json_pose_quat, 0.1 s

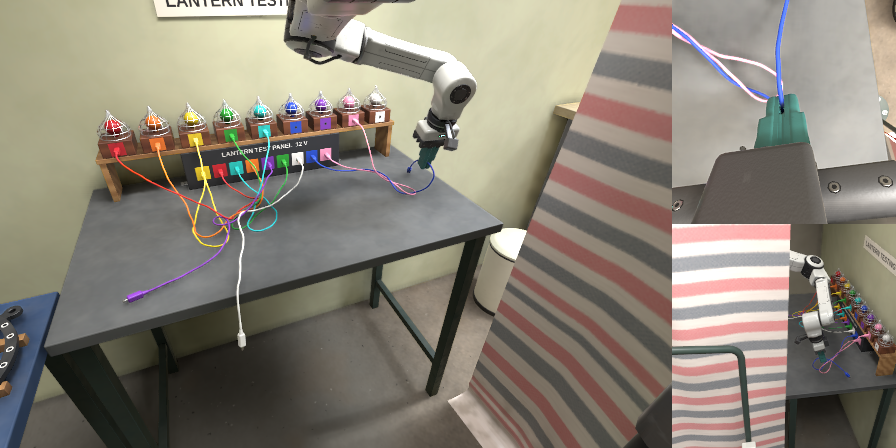R 681 -374 917, 31 -3 -95, -11 -99 0, 3. Base. Camera -33 187 1309, 76 -33 -56, -39 -92 1
{"arm": {"position": [0.681, -0.374, 0.917], "rotation": [0.007, 0.986, -0.052, 0.156], "gripper": 0.003}, "base": [0.000, 0.000, 0.000]}

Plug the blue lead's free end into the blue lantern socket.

{"arm": {"position": [0.658, -0.372, 0.879], "gripper": 0.000}}
